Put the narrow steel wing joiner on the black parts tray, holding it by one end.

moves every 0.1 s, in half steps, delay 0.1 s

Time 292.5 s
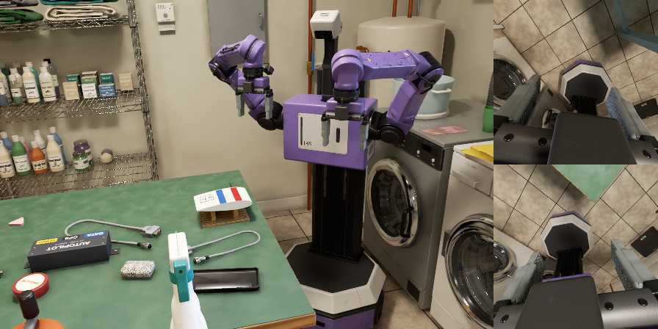C522 R503597588500600500411500546094e473564663 L565604524500600500411500546094e633562571

hold
B502500496
B508500487
B515500474
L494502497 B523499460
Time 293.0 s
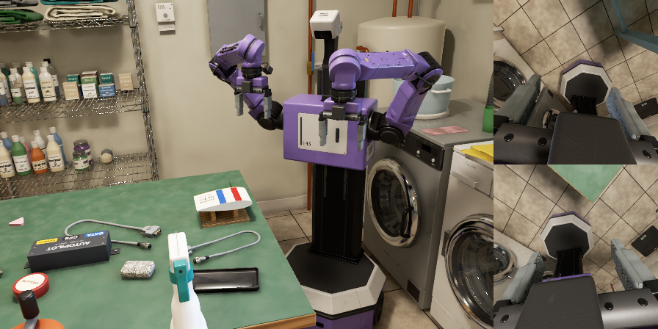C522 R500597588500600500413500550094e472564665 L559604522500600500413500549094e629562567

R495502499 B530499448
B536498439
B540498431
R498500501 L497500502 B543497426
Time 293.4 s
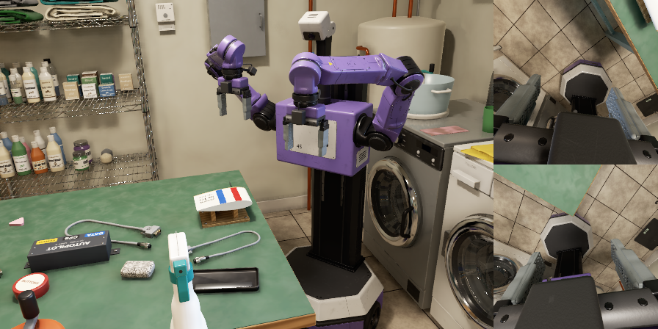C522 R481597591500600500423500564094e467564672 L527604516500600500423500564094e604562548

B545497423
B545497423
B544497425
B541497429
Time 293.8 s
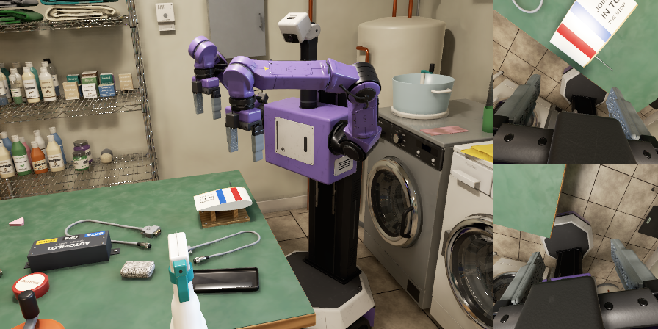C522 R457597600500600500439500579094e462564681 L486604516500600500439500579094e568562530

B537497436
B532498446
L503498499 B526499458
B519499470
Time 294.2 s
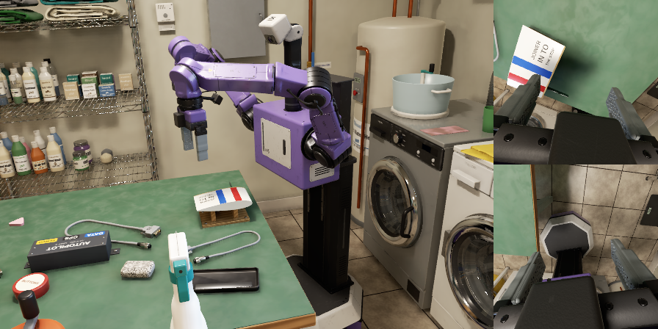C522 R441597610500600500453500588094e460564689 L456604523500600500453500588094e539562523

L505498498 B511499481
R504498500
R504498500 L507498499
R503498497
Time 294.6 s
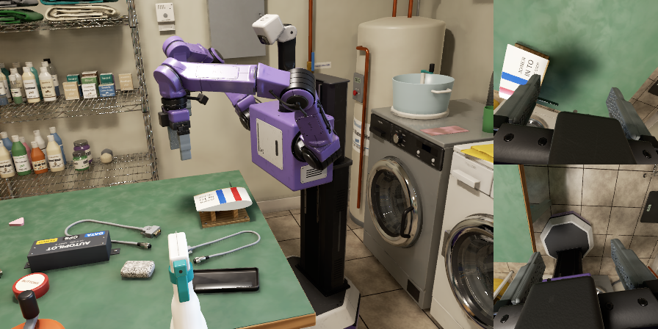C522 R439597612500600500456500590094e460564691 L450604524500600500456500590094e533562521

hold
hold
hold
hold
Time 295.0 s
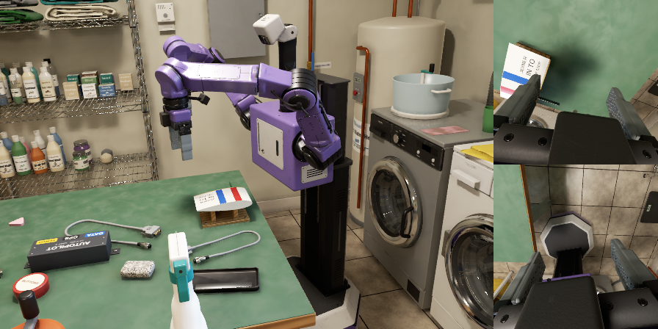C522 R439597612500600500456500590094e460564690 L451604524500600500456500590094e534562521

hold
hold
hold
L528508502500486500491 B500500500
L557518505500470500483
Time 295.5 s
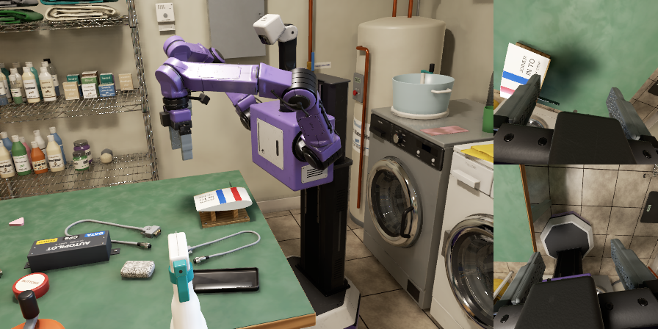C522 R439597612500600500456500590094e460564690 L451604524500600500456500590094e535561521

L579524506500460500500
L585526507500456500491e583496479
L585526507500456500500e580512465
L583526506501456498491e577526454
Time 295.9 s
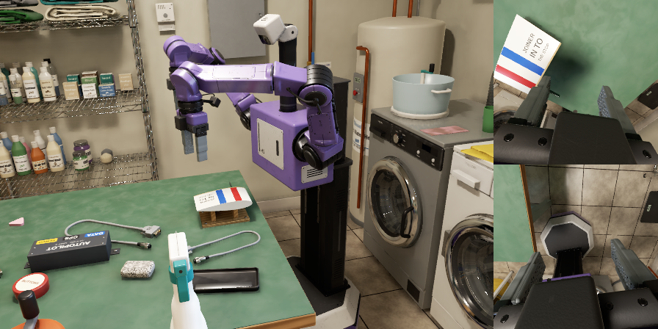C522 R439597612500600500456500590094e460564690 L464608525500600500436500577068e549560518

L583526506501456498500e573536452
L583526508501456498491e570542453
L584526508501456498500e567552450
L579524506500460500500e560562446
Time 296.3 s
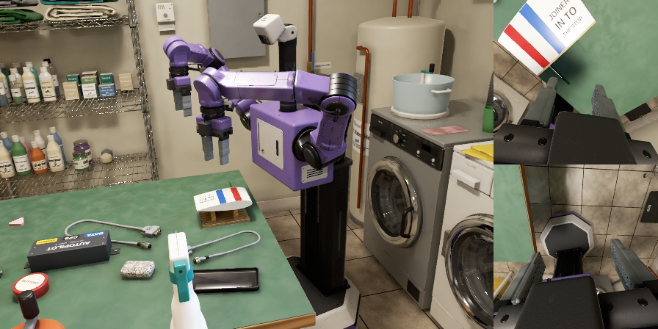C522 R439597612500600500456500590094e460564690 L478613526500600500418500557050e562567509

L556516504500472500500e538550460
hold
hold
hold
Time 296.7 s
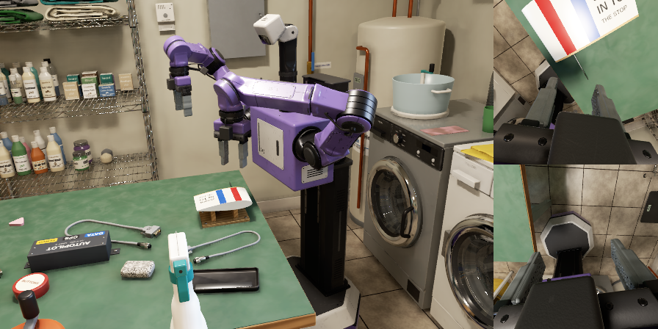C522 R439597612500600500456500590094e460564690 L487616527499600500410499544050e567574504

L500500500501500498500
L500502500501496498494
L497508501501484498500e494504495
L492514503500470500495e488506492
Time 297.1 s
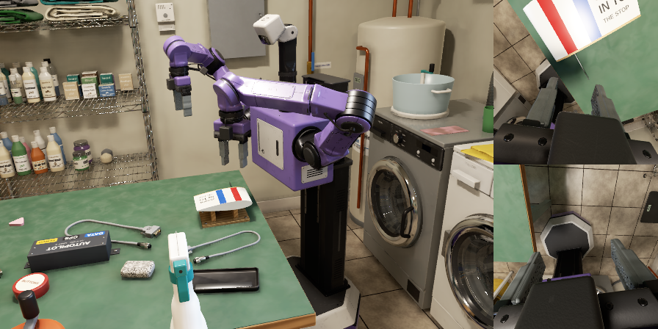C522 R439597612500600500456500590094e460564690 L487616527500600500410500543044e567574504

L489518506500462500500e485510489
L487520505500458500494e485510489
L487520505500456500500e484512488
L487520505500456500497e485512489
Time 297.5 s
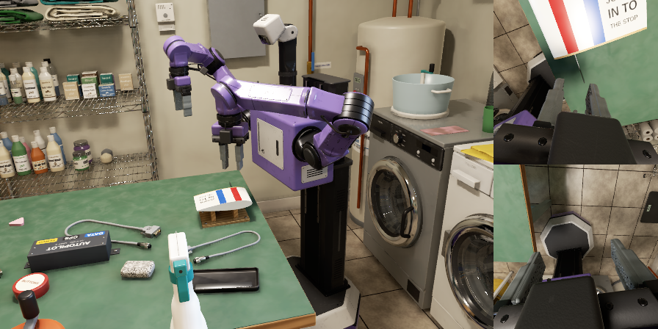C522 R439597612500600500456500590094e460564690 L485619527500600500402500521033e564575502

L489524506500456500500e487506494
L489528504500456500500
L492536503500456500500
L494540504502458501500
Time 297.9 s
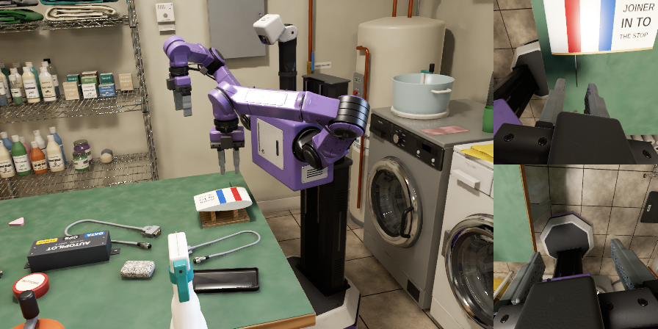C522 R439597612500600500456500590094e460564690 L483623528501600500400501494030e562575502

L496532503502472501500
hold
hold
hold
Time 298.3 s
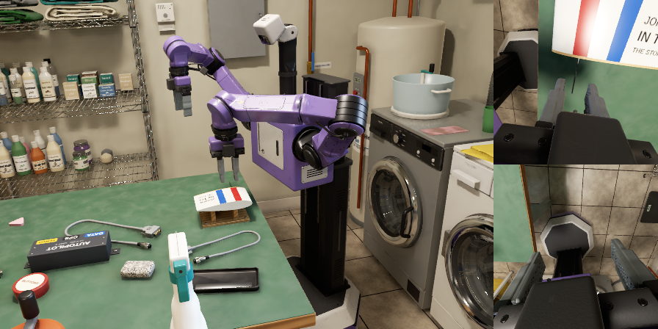C522 R439597612500600500456500590094e460564690 L483628529500600501402501478030e562575502

hold
L501508503499500502496
L505518504497498501490
L505526504
L503524504
